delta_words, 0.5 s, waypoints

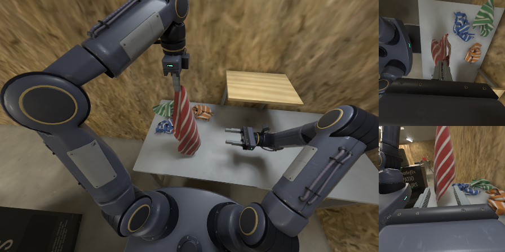R 192 528 348, -99 0 13, 13 0 99, 59. L -46 278 400, 0 100 0, 14 0 99, 2. Base. Head 8 52. Camera 728, 0 79 61, 100 0 0

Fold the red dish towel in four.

R right 0 tipaway 0 L left 1 tipaway 0 close 2 B500500500 E499500
